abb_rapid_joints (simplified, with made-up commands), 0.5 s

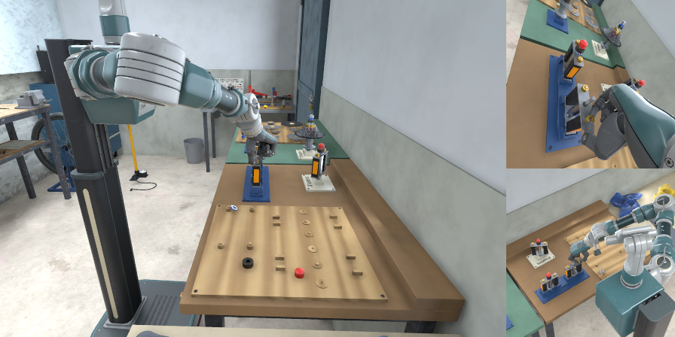R joints 99 47 -115 119 74 -35 19, 458 -25 106, 0 1 -100, 49 87 0, 2, tips 18 34 106, 18 57 108, 6 45 62, -10 42 56, -22 42 51. Torso joints 728. Base. Camera 498 -869 440, -6 92 -38, 100 7 1
MoveAbsJ [98.7,47.1,-115.1,119.3,74.3,-34.8,18.7], v10, fine, tool0;
g_MoveTo 2.3;
Set_thumb [17.5,34.0,106.0];
Set_index [18.4,57.3,107.9];
Set_middle [6.5,45.2,62.4];
Set_ring [-10.1,42.4,56.2];
Set_little [-21.6,41.6,51.0];
Set_torso [727.9];
Set_base [0.0,0.0,0.0];

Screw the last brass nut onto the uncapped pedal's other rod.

MoveAbsJ [94.3,46.7,-110.4,124.9,52.9,-47.7,52.7], v50, fine, tool0;
g_MoveTo 0.0;
Set_thumb [18.3,39.9,102.7];
Set_index [20.2,49.2,103.6];
Set_middle [6.5,44.4,63.0];
Set_ring [-10.6,41.9,56.6];
Set_little [-20.9,41.2,51.3];
Set_base [0.2,0.1,0.0];
